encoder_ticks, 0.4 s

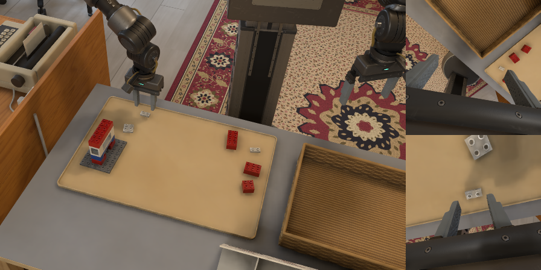R joints 94 70 -123 129 -66 -17 -19, 329 -421 56, 0 0 -100, -26 -97 0, 44. L joints 138 11 -139 102 -44 39 -166, 528 161 333, 0 0 -100, 31 -95 0, 110. Torso joints 755. Camera 1373 -275 1087, -67 3 -74, -3 100 7
3121,2840,643,3519,1301,1854,1829,44,3621,2171,463,3204,1546,2496,158,110,755

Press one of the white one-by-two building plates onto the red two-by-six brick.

3108,2839,642,3509,1314,1848,1817,44,3621,2170,463,3203,1546,2496,158,110,755
